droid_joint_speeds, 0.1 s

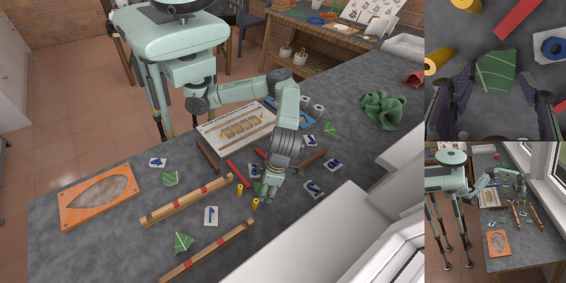R joints -51 110 80 99 69 97 -95, 716 -17 28, 0 0 -100, -70 71 0, 65. Torso joints 414. Base. Camera 892 -334 638, -57 34 -75, 54 84 -2

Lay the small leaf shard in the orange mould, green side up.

[0.00, 0.00, 0.00, 0.00, 0.00, 0.00, 0.00, 0.68, 0.000, 0.000, 0.000, 0.00]
